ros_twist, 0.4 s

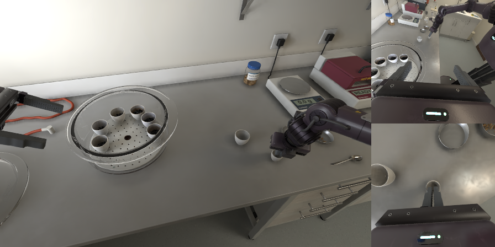R 475 -458 58, 29 -17 -94, -49 -87 0, 4. L 476 204 361, -7 -86 -50, -99 1 13, 110. Camera 134 -18 657, 68 -15 -72, -22 -98 0

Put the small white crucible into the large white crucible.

right_twist: {linear: {x: 0.009, y: -0.008, z: -0.045}, angular: {x: 0.00, y: 0.00, z: 0.00}}
right_gripper: {position: 0.007}
left_twist: {linear: {x: 0.000, y: 0.000, z: 0.000}, angular: {x: 0.00, y: 0.00, z: 0.00}}
left_gripper: {position: 0.110}
